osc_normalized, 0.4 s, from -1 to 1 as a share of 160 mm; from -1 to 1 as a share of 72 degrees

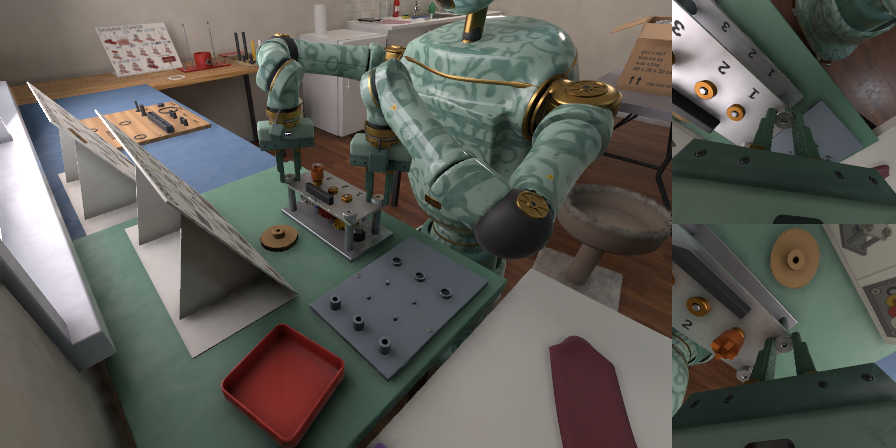R 524 -112 105, 1 -1 -100, 94 -35 1, 23. L 413 67 104, 0 0 -100, -66 75 -1, 24. Base. Camera 791 510 461, -43 -68 -59, -84 54 -1

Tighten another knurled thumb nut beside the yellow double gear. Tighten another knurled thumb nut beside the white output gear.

[-0.003, -0.004, -0.003, 0.001, -0.002, 0.000, 0.29, 0.006, -0.001, 0.000, 0.000, 0.002, -0.002, 0.29, 0.000, 0.000, 0.000]
